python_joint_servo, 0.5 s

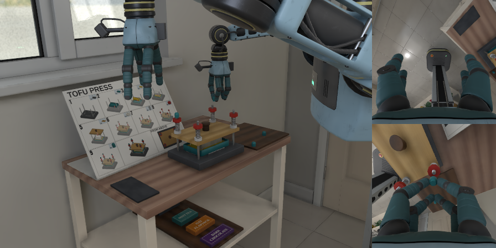R joints 50 105 -54 113 -82 84 -101, 349 -477 188, 0 0 -100, 38 -92 0, 11, tips 19 -15 131, 19 12 131, -19 7 131, -19 -5 131. L joints 118 24 -99 80 -65 98 -34, 495 86 347, 0 0 -100, 0 -100 0, 112, tips 19 66 131, 19 -66 131, -19 -66 131, -19 66 131. Torso joints 687. Base. Camera 335 778 489, 11 -95 -31, -99 -10 -3
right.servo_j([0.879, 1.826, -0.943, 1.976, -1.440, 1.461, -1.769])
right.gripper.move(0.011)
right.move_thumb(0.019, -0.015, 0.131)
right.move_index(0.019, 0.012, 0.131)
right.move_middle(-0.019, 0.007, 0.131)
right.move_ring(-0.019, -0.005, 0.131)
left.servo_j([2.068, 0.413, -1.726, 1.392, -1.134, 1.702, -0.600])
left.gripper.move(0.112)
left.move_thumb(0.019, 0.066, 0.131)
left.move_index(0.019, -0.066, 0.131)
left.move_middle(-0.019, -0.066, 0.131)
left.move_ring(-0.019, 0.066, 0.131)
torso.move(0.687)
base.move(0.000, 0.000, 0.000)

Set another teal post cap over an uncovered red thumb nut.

right.servo_j([0.863, 1.783, -0.942, 1.956, -1.468, 1.454, -1.753])
right.gripper.move(0.000)
right.move_thumb(0.019, -0.009, 0.129)
right.move_index(0.019, 0.005, 0.128)
right.move_middle(-0.019, 0.000, 0.128)
right.move_ring(-0.019, 0.002, 0.128)
left.servo_j([2.068, 0.414, -1.726, 1.393, -1.133, 1.702, -0.599])
